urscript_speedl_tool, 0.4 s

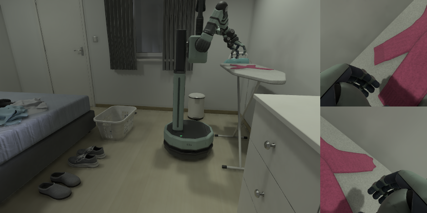R 705 62 1643, 1 100 1, 85 0 -53, 34, tips 13 17 104, 18 63 105, 3 65 105, -10 65 102. L 762 105 1897, -4 100 -1, -100 -4 -4, 34, tips 13 -17 104, 18 -63 105, 3 -65 105, -10 -65 102. Base. Camera 1066, 0 32 95, 100 0 0

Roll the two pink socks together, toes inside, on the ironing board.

speedl(in_tool([-0.076, -0.076, 0.137, 0.00, 0.00, 0.31]), a=5) # right
rq_move(141) # right
set_thumb([-0.001, -0.028, 0.004]) # right
set_index([0.000, 0.011, 0.003]) # right
set_middle([0.000, 0.000, 0.000]) # right
set_ring([0.000, 0.000, 0.000]) # right
speedl(in_tool([-0.003, -0.002, 0.041, 0.09, -0.01, -0.04]), a=5) # left
rq_move(141) # left
set_thumb([-0.001, 0.028, 0.004]) # left
set_index([0.000, -0.011, 0.003]) # left
set_middle([0.000, 0.000, 0.000]) # left
set_ring([0.000, 0.000, 0.000]) # left
set_base([0.000, 0.000, 0.000])
